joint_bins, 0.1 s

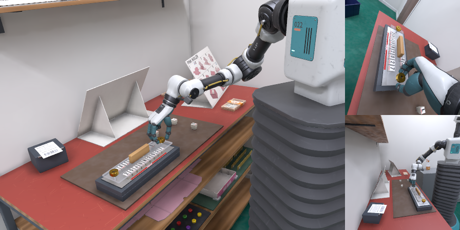R joints -19 46 113 37 -52 10, 376 -386 86, -1 -1 -100, 99 16 -1, 30, tips 15 25 124, 24 70 125, 6 69 125, -10 40 61, -21 40 55. Torso joints 444. Base. Camera 641 618 637, -28 -87 -40, -94 33 -7

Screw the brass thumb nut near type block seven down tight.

135 134 121 160 123 87 79 128 128 128 128 128 128 128 128 128 128 128 128 128 128 129 128 128 128 128
